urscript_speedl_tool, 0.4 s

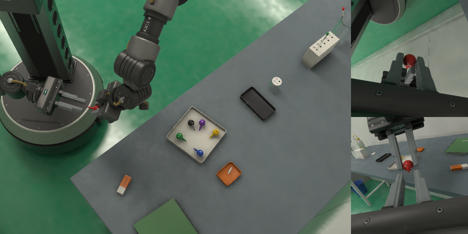R -219 1105 531, 96 11 -24, -25 5 -97, 18. L -165 1100 519, -56 82 14, -23 1 -97, 22. Camera 1246, 6 91 41, 100 -7 0

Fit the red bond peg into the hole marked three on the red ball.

speedl(in_tool([0.000, -0.002, 0.049, 0.02, 0.02, -0.01]), a=5) # right
rq_move(213) # right
speedl(in_tool([0.000, 0.000, 0.000, 0.00, 0.00, 0.00]), a=5) # left
rq_move(255) # left
